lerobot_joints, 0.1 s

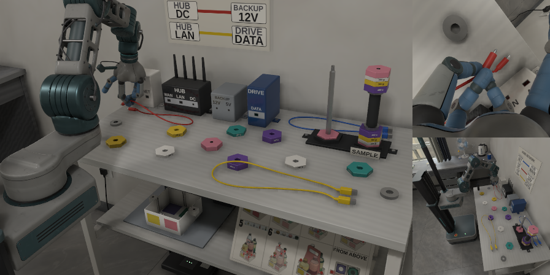R joints -4 -12 31 97 -14 49 25, 617 180 859, 0 16 -99, 100 3 0, 0, tips 0 -9 156, 116 0 143, 0 6 157, 10 0 139. Torso joints 546. Base. Camera -444 -808 1442, 75 48 -47, 50 -86 -7
{"j1.pos": -3.9, "j2.pos": -11.5, "j3.pos": 31.0, "j4.pos": 96.8, "j5.pos": -13.7, "j6.pos": 49.1, "j7.pos": 24.7, "grip.pos": 0, "thumb_x.pos": 0.0, "thumb_y.pos": -8.8, "thumb_z.pos": 156.1, "index_x.pos": 116.5, "index_y.pos": 0.0, "index_z.pos": 143.1, "middle_x.pos": 0.0, "middle_y.pos": 5.8, "middle_z.pos": 156.5, "ring_x.pos": 10.4, "ring_y.pos": 0.0, "ring_z.pos": 138.9, "t1.pos": 545.5, "forward.pos": 0.0, "left.pos": 0.0, "turn_left.pos": 0.0}

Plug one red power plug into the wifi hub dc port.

{"j1.pos": -3.8, "j2.pos": -11.8, "j3.pos": 27.3, "j4.pos": 98.9, "j5.pos": -14.2, "j6.pos": 50.7, "j7.pos": 25.4, "grip.pos": 0, "thumb_x.pos": 0.0, "thumb_y.pos": -0.8, "thumb_z.pos": 151.7, "index_x.pos": 115.9, "index_y.pos": 0.0, "index_z.pos": 143.4, "middle_x.pos": 0.0, "middle_y.pos": -5.0, "middle_z.pos": 149.6, "ring_x.pos": -5.5, "ring_y.pos": 0.0, "ring_z.pos": 150.9, "t1.pos": 545.6, "forward.pos": 0.1, "left.pos": 0.0, "turn_left.pos": 0.0}
